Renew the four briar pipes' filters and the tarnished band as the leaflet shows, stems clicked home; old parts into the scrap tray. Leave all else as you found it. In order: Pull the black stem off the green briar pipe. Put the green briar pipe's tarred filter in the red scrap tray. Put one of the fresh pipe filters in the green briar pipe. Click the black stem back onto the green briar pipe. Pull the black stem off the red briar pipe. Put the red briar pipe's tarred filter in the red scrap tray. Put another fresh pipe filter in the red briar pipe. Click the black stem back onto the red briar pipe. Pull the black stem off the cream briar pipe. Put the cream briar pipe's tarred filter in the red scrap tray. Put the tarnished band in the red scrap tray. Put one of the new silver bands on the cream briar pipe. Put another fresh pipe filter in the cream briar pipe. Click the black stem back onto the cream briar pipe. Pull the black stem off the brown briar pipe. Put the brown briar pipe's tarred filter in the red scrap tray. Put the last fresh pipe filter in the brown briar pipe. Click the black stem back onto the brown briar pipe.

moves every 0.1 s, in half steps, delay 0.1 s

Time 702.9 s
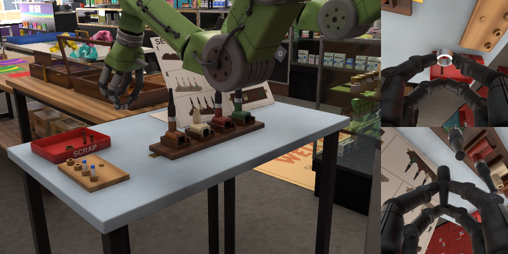C519 R519555552466594503492500400007t518488646i518511646m482505645r482494646e588519493 L455560496472593523435499424016t519516646i518483646m482494643r482506643e517528426

Re499502503 L569458570499522498500t500492497i500513495m500502499r500498499e499478536
L579472563499522498500t500493497i501511496m500501500r500499500
L590492553502522499500t500494498i501509497m500499501r500501501
L598506544502522499500i501509497m500498501r500502501
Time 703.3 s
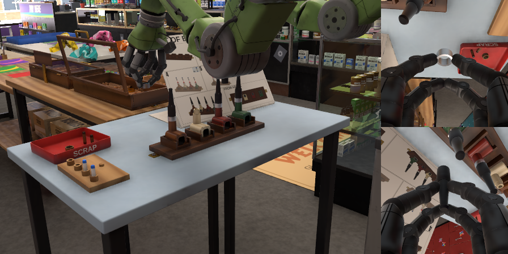C519 R519555552466594503492500400007t518488646i518511646m482505645r482494646e588519493 L470553510476593527424499435017t519516646i518483646m482493643r482507643e519526431

L600514537502522499500t500493498i501510497m500500499r500499500
L600516535502522499500t500491497i501512496m500502499r500497499
L588528531499518498500t500490496i501514495m500504498r500495498
L569542524499514498500t500491497i501512496m500502499r500498499
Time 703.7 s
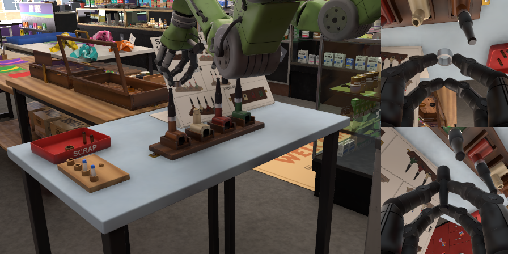C519 R520555552466594503492500400007t518488646i518511646m482505645r482494646e588519493 L491556519480593530415499447017t519516647i518483646m482493643r482507644e524527431

L545550515501510497500t500491496i501514495m500504498r500497498
L521546506t500490496i501516494m500505498r500495498
L506532500t500488495i501517493m500507497r500494497
Lt500490496i501515494m500504498r500496498
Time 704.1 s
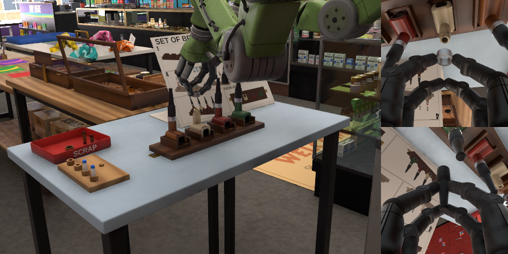C519 R520555552466594503492500400007t518488646i518511646m482505645r482494646e588519493 L499565522483593531412500452016t519516646i518483646m482494643r482506643e525529430

Lt500494498i501510497m500499501r500501501
L501500496t500495498i501508497m500497501r500503501
Li501508497
L501504496506500504500i501508497
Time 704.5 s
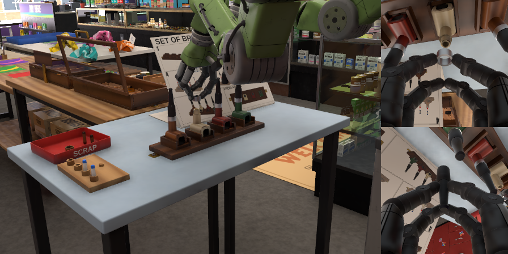C519 R520555552466594503492500400007t518488646i518511646m482505645r482494646e588519493 L499566521483593531412500452017t519516647i518483646m482492644r482508644e526529429

L501510491516500510500i502508497
L504516486523500514500i502509497r500499500
L506516486526500515500i502509497m500501500
L506514487525500513500t500493497i502511496m500502499r500498499
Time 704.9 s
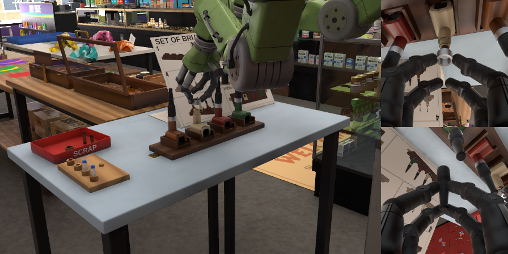C519 R520555552466594503492500400007t518488646i518511646m482505645r482494646e588519493 L499569520477588542412499452017t519516647i518483646m482491644r482509644e528532419

L505512490525500513500t500491497i502512495m500504498r500497498
L502508493520500508500t500490497i502514495m500505498r500495498
L503508495510500505500t500489496i502516494m500506498r500494498
L500506500t500491497i502514495m500503499r500497499
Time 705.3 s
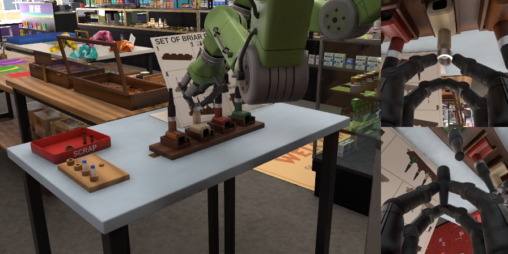C519 R520555551466594503492500400007t518488646i518511646m482505645r482494646e588519493 L499571519471579554412500452017t519516647i518483646m482493643r482507643e530533410

Lt499494498i502509497m500498501r500502501
L497500503497500497500t499495498i502508498m500497501r500503501
L497500505490500495500i502508498
L496500508482500491500i502508497
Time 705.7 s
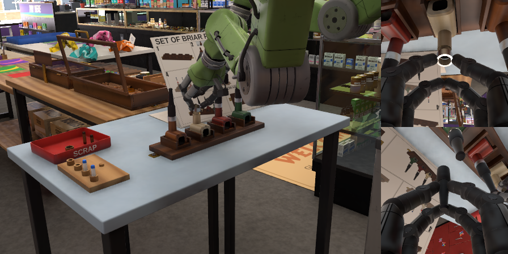C519 R520555552466594503492500400007t518488646i518511646m482505645r482494646e588519493 L499572520471580553412500452017t518516647i518483646m482492644r482508644e529533412

L496502508475500487500i502508497
L496502508472500484500t501494498i502509497m500501500r500499500
L497504505472500484500t501493497i502511496m500502499r500498499
L497502503479500488500t500491497i502512496m500504499r500496499
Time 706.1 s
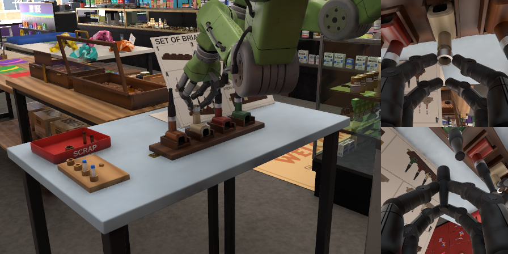C519 R520555552466594503492500400007t518488646i518511646m482505645r482494646e588519493 L499573521479590538412500452017t518517647i518483646m482491644r482509644e527531425

Li502514495m500505498r500495498
Li502512496m500503499r500498499
Lt500495499i502508498m500498501r500502501
Lt500495498i502508497
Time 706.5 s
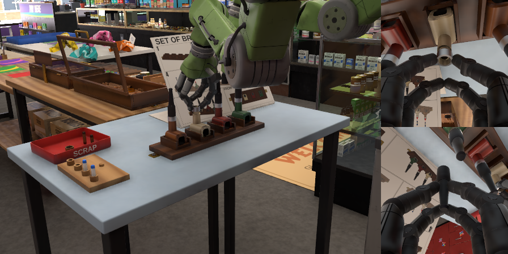C519 R520555552466594503492500400007t518488646i518511646m482505645r482494646e588519493 L498573521483593532412500452017t518516647i518483646m482493643r482507643e526530428

Li502508497
L502502499t500496498i502506498r500501500
L501508497t500498500i501502500m500501500r500500499
L501512497t500500501i500499500m500500499
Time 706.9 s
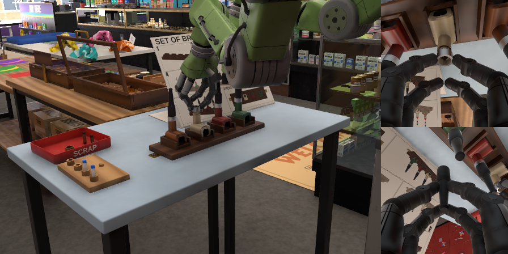C519 R520555552466594503492500400007t518488646i518511646m482505645r482494646e588519493 L498574522483593532412500452018t518517647i518483646m482491644r482509644e526530427

Lt500501500i500498500m500499500r500501500
L501502497t500502500i500498500m500498500r500502501
Lt500503500i500498500m500497501r500503501
Lt500505500i500495500m500492501r500509501
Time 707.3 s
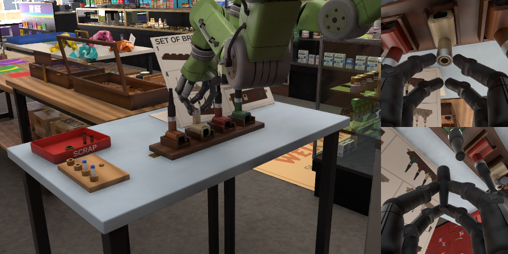C519 R520555552466594503492500400007t518488646i518511646m482505645r482494646e588519493 L498575521483593532412500452022t518519647i518481647m482491644r482509644e526531427

Li500496500m500490502r500511502
L499494498m500490502r500510502
L499474498m500493502r500507502
L497450497t501500499m500495501r500504501
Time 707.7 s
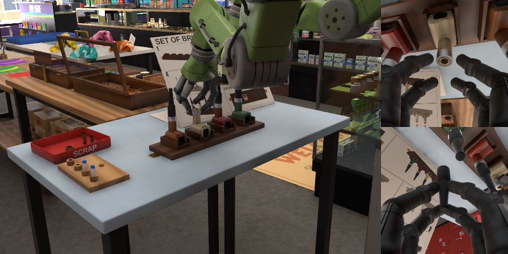C519 R520555552466594503492500400007t518488646i518511646m482505645r482494646e588519493 L498575521483593532412500452030t518523647i518477647m482481646r482520646e526530427

L487426494498498501500
L470414486498494501500
L442428477500488500500
L416452466500482500500
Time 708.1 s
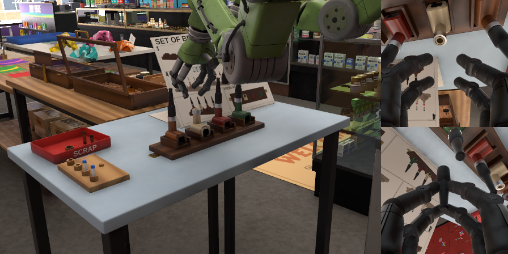C519 R520555552466594503492500400007t518488646i518511646m482505645r482494646e588519493 L494560520482593531413500450030t519523646i518477647m482477647r482522647e524528430

L401468460500480500500
Ri499476488 L399474459500478500500
L401484454498478501500
L408494448498478501500
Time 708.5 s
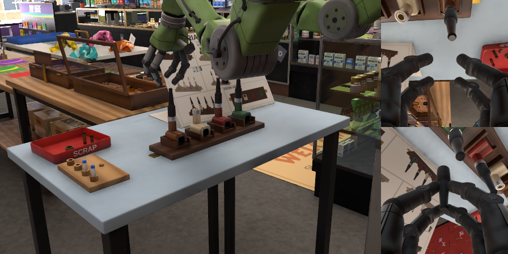C519 R519555552466594503492500400007t518488646i518511646m482505645r482494646e588519493 L474553512478593529421501438030t519523646i518477647m482477647r482522647e518526431

L420514435498478501500
L434532425501478502500
L443544420501478502500
L447548418499480503500
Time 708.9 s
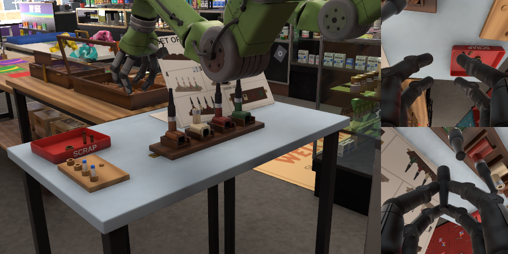C519 R519555552466594503492500400007t518488646i518511646m482505645r482494646e588519493 L458558499474593525432501427030t519523646i518477647m482477647r482522647e517528425

L448552418498480501500
L448552418500478500500
L449550420501478502500
L448550418499480503500
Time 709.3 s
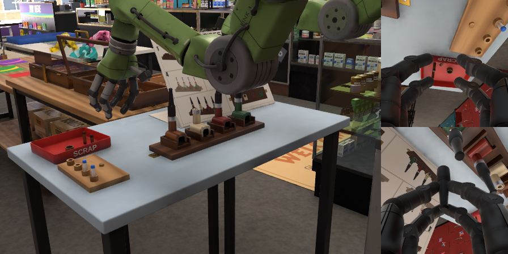C519 R519555551466594503492500400007t518488646i518511646m482505645r482494646e588519493 L446568482471593521443501418030t519523646i518477647m482477647r482522647e519531418

Ri499476488 L450552417498480501500
Ri499476488 L452548423498480501500
Ri499476488 L462540441501484502500
Ri499476488 L475530460501490502500
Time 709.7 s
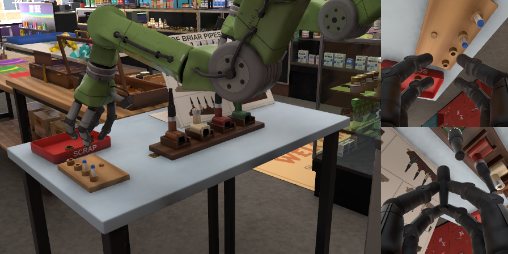C519 R519555551466594503492500400007t518488646i518511646m482505645r482494646e588519493 L435579466468594516455500410030t519523646i518477647m482477647r482522647e520532415

Ri499476488 L489516478499494503500
Ri499476488
Ri499476488
Ri499476488
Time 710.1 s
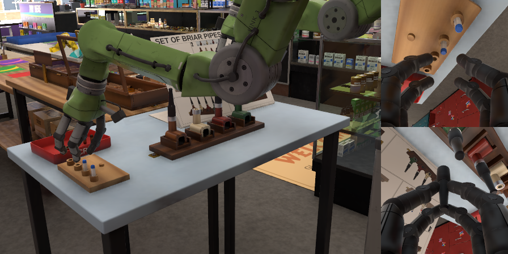C519 R519555551466594503492500400007t518488646i518511646m482505645r482494646e588519493 L433582462467593515459500409030t519523646i518477647m482477647r482522647e520532414

Ri499476488 L502502499t500498500i500503500m500503500r500497500
Ri499476488 L500516500t500496500i500506500m500505500r500495500
Ri499476487 L501530502t500496500r500495500
Ri499476487 L501528502t500496500i500506500m500505500r500495500
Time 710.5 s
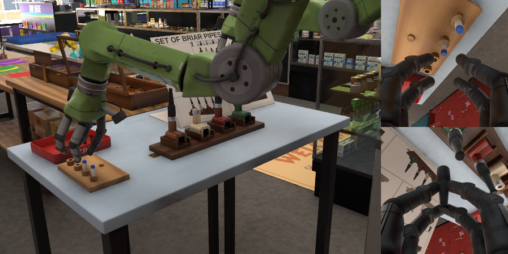C519 R519555551466594503492500400007t518488646i518511646m482505645r482494646e588519493 L433584462467593514459499409024t519520646i518480647m482480647r482520647e520533414

Ri498476488 L502516499t500496500i500506500m500505500r500495500
Ri498476488 Lt500496500i500506500m500505500r500495500
Rt501515493i498476488 Lt500496500i500506500m500505500r500495500
Ri498476488 L502498499t500496500i500506500m500505500r500495500
